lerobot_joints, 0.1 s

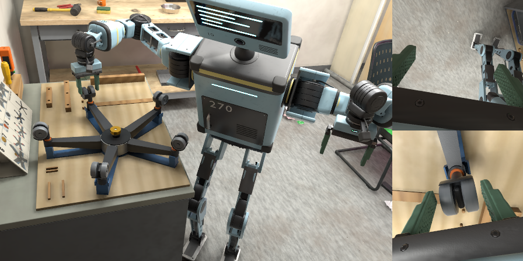R joints 105 127 -78 117 -82 91 -67, 185 -611 153, 1 1 -100, 85 -53 0, 62. L joints 147 87 -88 130 -65 115 -132, 297 398 275, 0 0 -100, 0 -100 0, 110. Torso joints 432. Base. Camera 1271 242 930, -77 -25 -58, -37 92 9
{"right_j1.pos": 104.9, "right_j2.pos": 126.6, "right_j3.pos": -78.3, "right_j4.pos": 117.1, "right_j5.pos": -82.4, "right_j6.pos": 91.2, "right_j7.pos": -67.1, "right_grip.pos": 57, "left_j1.pos": 147.1, "left_j2.pos": 87.2, "left_j3.pos": -88.4, "left_j4.pos": 129.5, "left_j5.pos": -64.9, "left_j6.pos": 115.0, "left_j7.pos": -131.9, "left_grip.pos": 100, "t1.pos": 431.6, "forward.pos": 0.0, "left.pos": 0.0, "turn_left.pos": 0.0}

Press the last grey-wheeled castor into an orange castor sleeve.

{"right_j1.pos": 103.7, "right_j2.pos": 126.5, "right_j3.pos": -69.8, "right_j4.pos": 114.5, "right_j5.pos": -78.6, "right_j6.pos": 98.0, "right_j7.pos": -68.4, "right_grip.pos": 82, "left_j1.pos": 147.1, "left_j2.pos": 87.1, "left_j3.pos": -88.4, "left_j4.pos": 129.5, "left_j5.pos": -64.9, "left_j6.pos": 115.0, "left_j7.pos": -131.9, "left_grip.pos": 100, "t1.pos": 431.6, "forward.pos": -0.1, "left.pos": -0.1, "turn_left.pos": 0.0}
